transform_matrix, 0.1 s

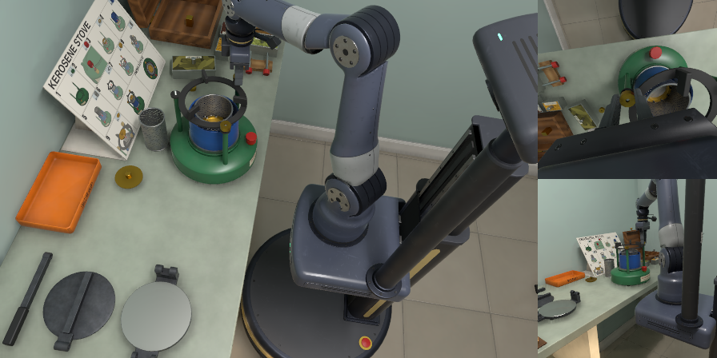R 385 -272 234, 0 0 -100, -17 99 0, 26. Base. Camera 266 554 1035, 0 -54 -84, -99 -13 9
matrix: -0.986 -0.166 -0.002 0.385 -0.166 0.986 0.000 -0.272 0.002 0.000 -1.000 0.234; gripper: 0.026
base: 0.000 0.000 0.000

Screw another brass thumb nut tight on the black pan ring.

matrix: -0.937 0.348 0.002 0.386 0.348 0.937 0.001 -0.272 -0.002 0.002 -1.000 0.234; gripper: 0.023
